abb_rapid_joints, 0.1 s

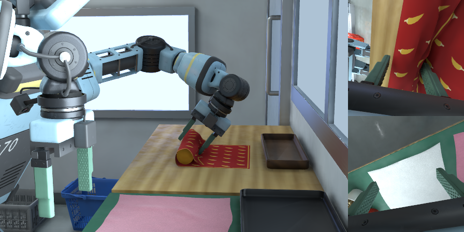R joints 11 124 26 116 118 -76 37, 439 -362 137, 0 0 -100, 0 100 0, 110. L joints -33 120 50 88 122 -104 -59, 420 426 35, -59 -10 -80, 79 14 -60, 60. Torso joints 300. Base. Camera 813 -1035 391, -29 94 -18, 96 29 -1
T_ROB_R: MoveAbsJ [11.3,123.7,25.8,116.1,117.9,-76.3,36.9], vmax, fine, tool0;
T_ROB_R: g_MoveTo 110.0;
T_ROB_L: MoveAbsJ [-32.6,120.0,50.2,87.8,121.7,-103.9,-59.1], vmax, fine, tool0;
T_ROB_L: g_MoveTo 59.6;
Set_torso [299.7];
Set_base [0.0,0.0,0.0];

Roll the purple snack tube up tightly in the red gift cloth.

T_ROB_L: MoveAbsJ [-29.9,118.2,50.9,90.1,118.3,-100.4,-58.2], vmax, fine, tool0;
T_ROB_L: g_MoveTo 65.3;
Set_base [-0.1,0.0,0.0];
